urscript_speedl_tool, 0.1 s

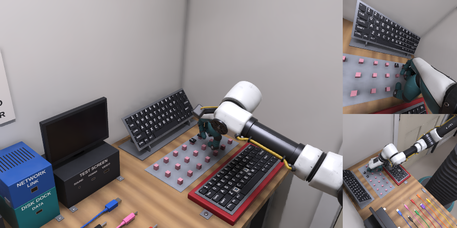R 131 516 749, 0 100 2, -35 -2 94, 13, tips 17 27 107, 17 67 107, 6 43 74, -10 40 66, -21 39 59. Base. Camera 1360, 3 49 87, 100 -5 0

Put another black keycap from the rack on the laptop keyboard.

speedl(in_tool([0.017, 0.112, 0.013, 0.02, 0.00, -0.69]), a=5)
rq_move(219)
set_thumb([0.000, 0.000, 0.000])
set_index([0.000, 0.000, 0.000])
set_middle([0.000, 0.000, 0.000])
set_ring([0.000, 0.000, 0.000])
set_little([0.000, 0.000, 0.000])
set_base([0.000, 0.000, 0.00])
